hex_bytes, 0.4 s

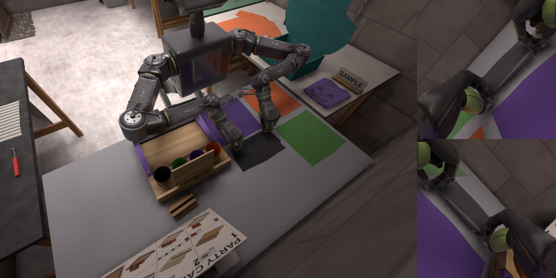R 125 701 433, 14 97 -22, 70 -25 -67, 0, tips 16 43 122, 23 57 124, 6 56 124, -10 42 57, -22 42 52. L 278 702 529, 14 97 -21, -29 24 92, 0, tips 18 -39 123, 23 -56 124, 7 -48 125, -10 -43 57, -22 -41 52. Base. Camera 725, 1 83 56, 100 -1 0

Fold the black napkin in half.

800800800800800800C477FE76B81A80886780F80185C8178017FA82F8037EE845800800800800800800C0F7E88A082180C7BB8017F472C81680280C84680281483B800800800
